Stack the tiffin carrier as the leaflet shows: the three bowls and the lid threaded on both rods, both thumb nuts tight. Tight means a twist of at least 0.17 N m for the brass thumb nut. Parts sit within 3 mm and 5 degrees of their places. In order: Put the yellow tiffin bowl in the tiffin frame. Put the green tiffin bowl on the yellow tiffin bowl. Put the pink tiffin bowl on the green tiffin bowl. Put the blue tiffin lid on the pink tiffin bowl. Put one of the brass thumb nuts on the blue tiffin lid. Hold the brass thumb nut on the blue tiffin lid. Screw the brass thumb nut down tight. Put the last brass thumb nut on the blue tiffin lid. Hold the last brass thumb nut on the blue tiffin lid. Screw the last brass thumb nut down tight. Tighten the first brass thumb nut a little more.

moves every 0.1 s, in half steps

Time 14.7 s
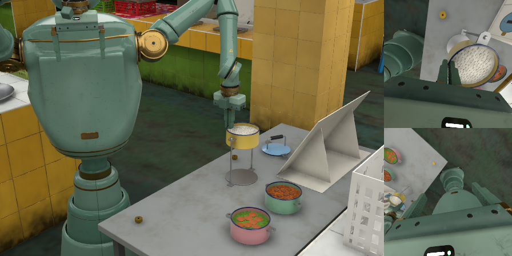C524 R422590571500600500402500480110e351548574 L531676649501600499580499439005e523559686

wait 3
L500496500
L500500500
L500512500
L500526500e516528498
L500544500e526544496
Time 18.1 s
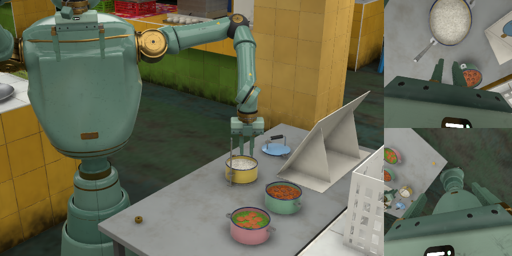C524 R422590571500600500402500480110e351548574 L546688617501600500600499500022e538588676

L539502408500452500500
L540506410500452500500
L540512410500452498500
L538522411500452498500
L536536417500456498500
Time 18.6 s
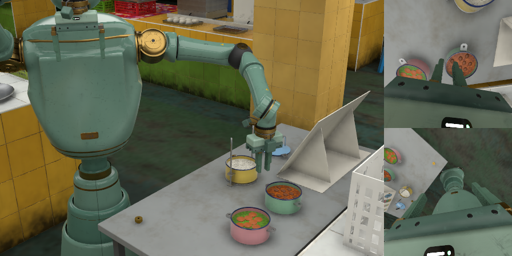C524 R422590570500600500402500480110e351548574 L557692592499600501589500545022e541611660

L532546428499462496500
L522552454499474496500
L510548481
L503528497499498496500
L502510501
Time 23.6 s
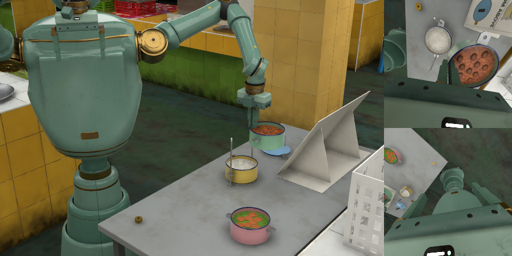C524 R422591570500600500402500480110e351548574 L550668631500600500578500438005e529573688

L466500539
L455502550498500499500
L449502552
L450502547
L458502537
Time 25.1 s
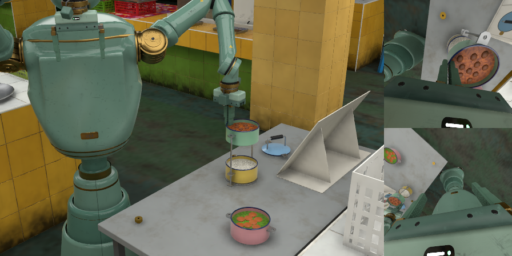C524 R422590571500600500402500480110e351548574 L531673649501600499579498439005e519565698

L505510497
L502508500
L498508500
hold
hold
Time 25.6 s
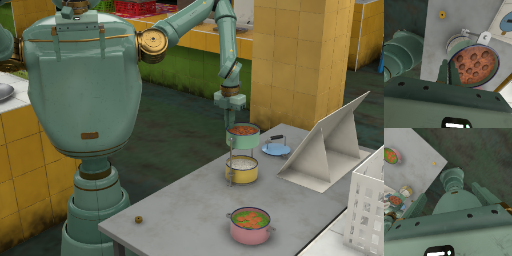C524 R422591570500600500402500480110e351548574 L532676649501600498579498439005e521567697

hold
hold
L500514502
L500534502
L500552500
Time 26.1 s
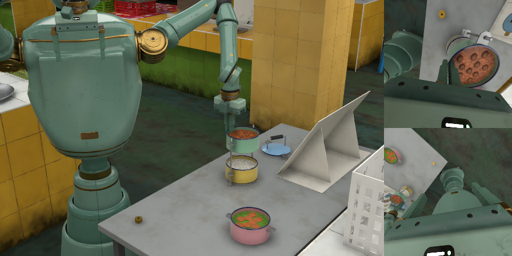C524 R422590571500600500402500480110e351548574 L532682649501600498579498439005e524569696

L500564500
L500558500500500498500
L498544500
L498530500e512528491
L500520500e507522496
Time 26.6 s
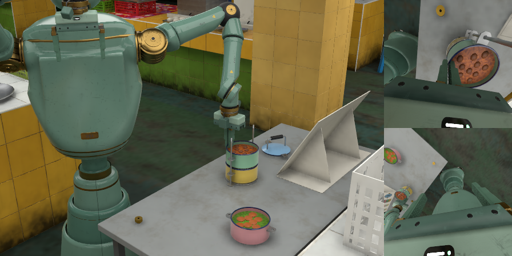C524 R422591570500600500402500480110e351548574 L532695649501600499579498439005e531580690

Le502508500
L500500500500500500517
hold
hold
hold
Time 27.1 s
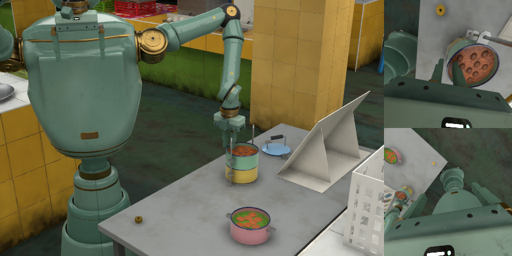C524 R422591570500600500402500480110e351548574 L532696649501600499579499439022e532581690

hold
hold
L501478498500502500500
L505456488500506500500
L515456461500520500500
L529466433500534500500e511510485
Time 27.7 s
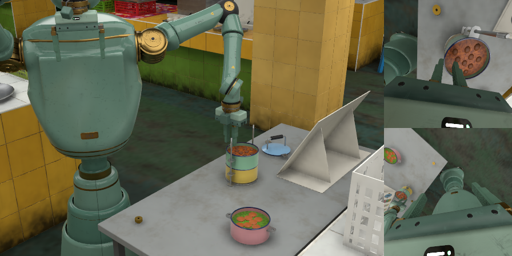C524 R422590571500600500402500480110e351548574 L534689645501600499574498433022e530577690

L537484417500542500500e523534474
L539500408500548500500
L538506409500548500500
L535506407500548500500
L531506406500548498500
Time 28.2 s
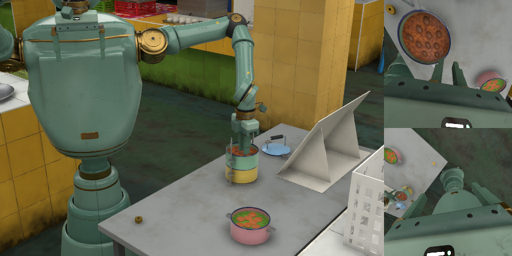C524 R422591570500600500402500480110e351548574 L543688623500600499543499410022e538590679

L528508405500546498500
L527508407500546498500
L524508406500546498500
L520508403500546498500
L517508401500548498500
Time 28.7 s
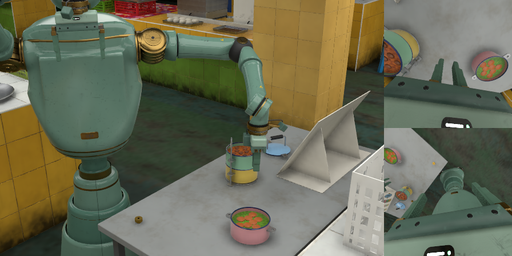C524 R422590571500600500402500480110e351548574 L551691594499600499494499400022e541608660

L509508403500548498500
L499512403500546498500e485542411
L490524408500544498500e477542413
L485536419499540496500e472542420
L488546451499526496500
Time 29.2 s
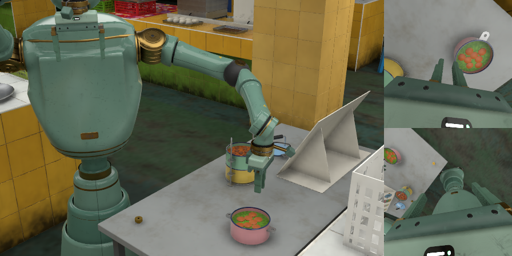C524 R422591570500600500402500480110e351548574 L551696571498600500456499410022e536622636

L494546477497512497500
L501528496
hold
L500500502
hold
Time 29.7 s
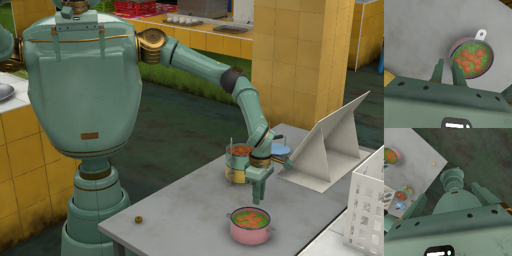C524 R422590571500600500402500480110e351548574 L550703566500600499448499415022e534626633

L500500500
hold
L501504496
L503516489502502500500
L501524487502504500500
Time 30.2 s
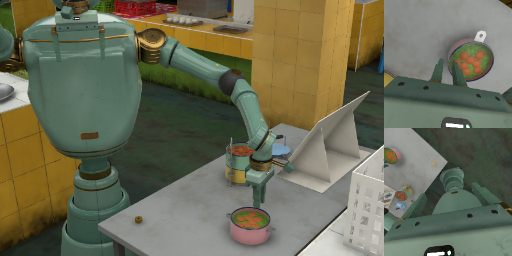C524 R422590571500600500402500480110e351548574 L550706564500600500447500415022e533627631

L501526494
L502526500
L500522500
L500516500
hold
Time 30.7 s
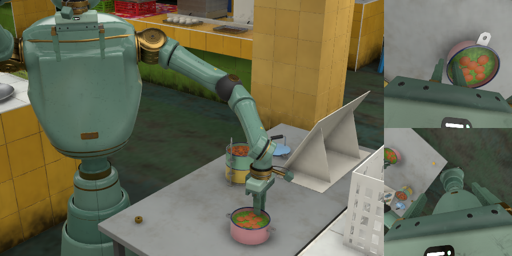C524 R422590570500600500402500480110e351548574 L550712563500600500446500416022e530630627

hold
hold
L498502500500500500478
hold
hold
hold
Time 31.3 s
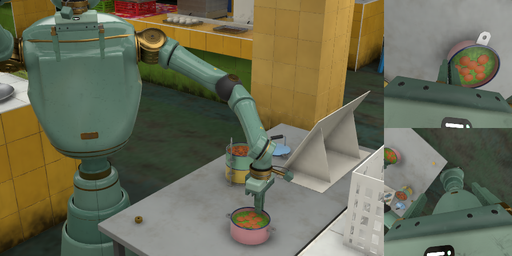C524 R422591571500600500402500480110e351548574 L550712563500600500446500416005e530630628

hold
hold
L500484502500498500500
L500466508500494500500
L500444525498484500500
L501428545499472502500
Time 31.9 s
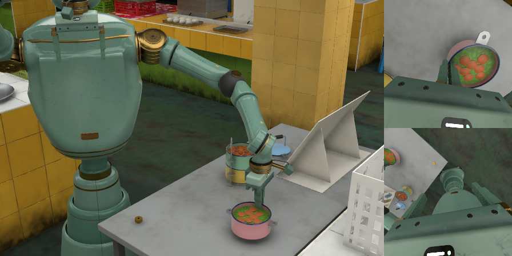C524 R422591570500600500402500480110e351548574 L550706566501600500451501413005e533627632

L502432567499458502500
L501444582499448502500
L503450590499444502500
L503450590499444502500
L502448592500444502500
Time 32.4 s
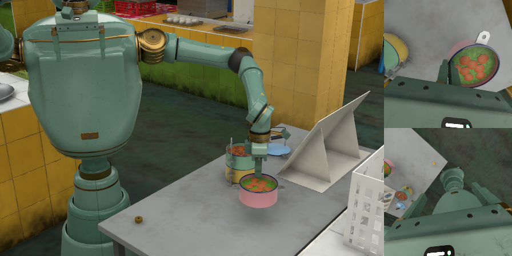C524 R422591570500600500402500480110e351548574 L551691588500600500496500400005e541612655

L501448590500444502500
L501450588499444502500
L503450588498444500500
L504448592500444500500
L501450590500444500500e472432573
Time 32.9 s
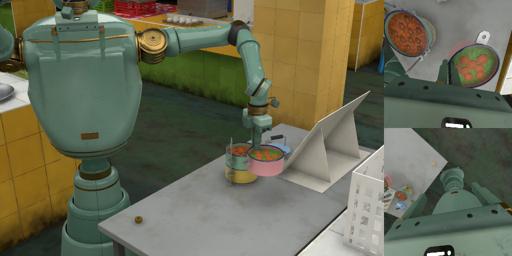C524 R422591570500600500402500480110e351548574 L552677612500600500548500412005e539592677

L501454582498448500500e467442570
L501458574498454500500
L502466557500464500500
L501476537500476500500
L500486518500488498500
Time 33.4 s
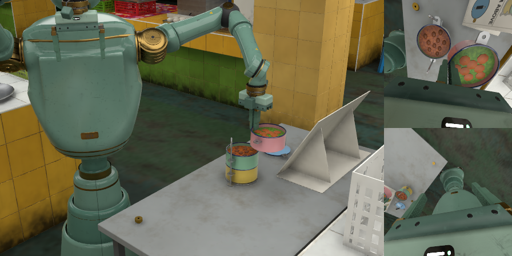C524 R422590571500600500402500480110e351548574 L552669629499600500576501435005e531580690

hold
L500496502498500499500
hold
hold
L490496511
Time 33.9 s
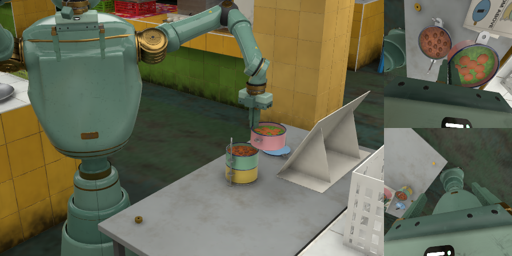C524 R422591570500600500402500480110e351548574 L552668631499600500578500438005e530579691

L479498522497502497500
L464500538497504497500
L451502551500504498500
L445502554500502498500
L446502548500502498500e464482538
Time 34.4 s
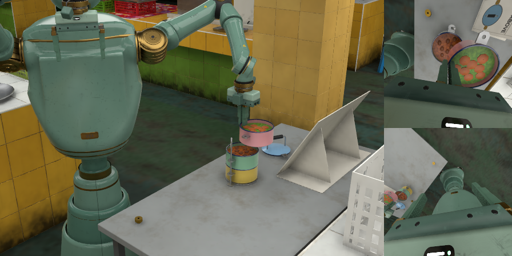C524 R422590571500600500402500480110e351548574 L542669641501600499577498436005e523573699

L458502537
L471500526
L484498512
hold
hold
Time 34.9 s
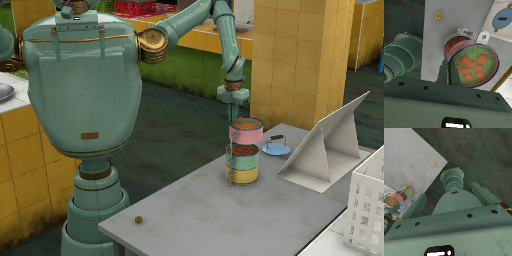C524 R422590571500600500402500480110e351548574 L535670647501600499576499435005e519571703

L500496502498500499500
hold
hold
L486502510
L476508518
